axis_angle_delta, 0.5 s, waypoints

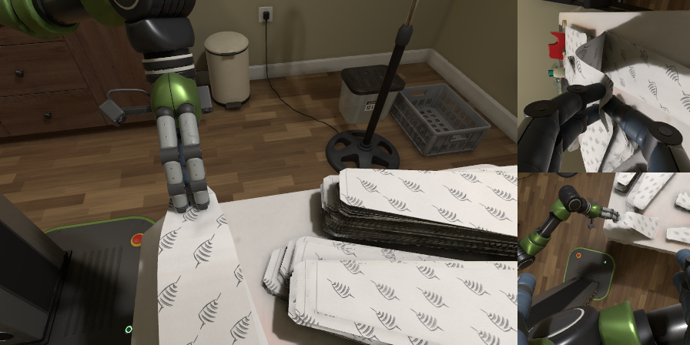R 217 -246 1389, 33 19 -92, 31 -95 -9, 126, tips 0 -75 146, 12 74 147, -12 74 147. L 420 -190 850, 5 -90 -44, -3 44 -90, 0, tips 0 6 147, 12 -7 148, -12 -6 148. Camera 463 -401 1115, 11 66 -75, 99 -17 -1

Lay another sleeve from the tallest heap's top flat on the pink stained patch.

right position: 0.0 0.0 0.0
left position: -0.1 3.3 -6.5; rotation: 1.00 0.03 -0.04 3.9; thumb: 0.0 -0.6 -0.2; index: 0.0 0.3 -0.1; middle: 0.0 0.5 -0.2
